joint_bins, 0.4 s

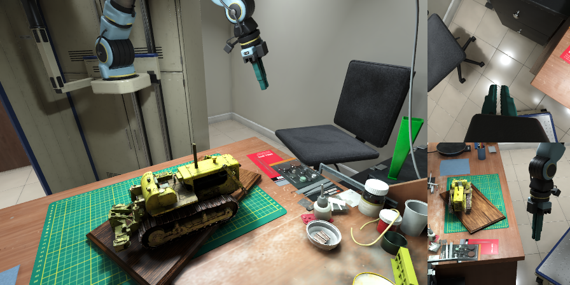R joints 16 31 14 105 11 28 5, 747 -136 172, 30 19 -93, -30 -91 -28, 6. Torso joints 628. Camera 825 -914 332, -30 85 -43, 95 30 -6

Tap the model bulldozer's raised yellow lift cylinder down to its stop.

179 137 161 145 163 75 107 0 128
